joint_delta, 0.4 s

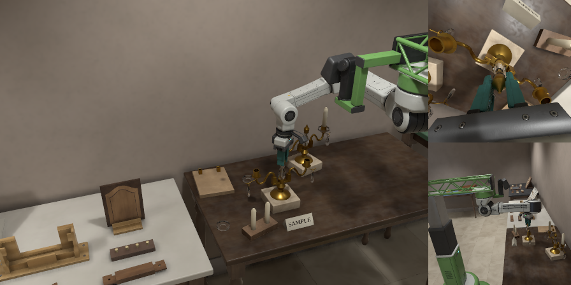R joints 11 90 -105 100 -92 75 -131, 680 284 998, 0 1 -100, -64 77 1, 25. Torso joints 515. Base. Camera -653 1020 1947, 83 -27 -49, -33 -94 -3

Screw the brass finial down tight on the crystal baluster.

R503474512494479517968475 T509
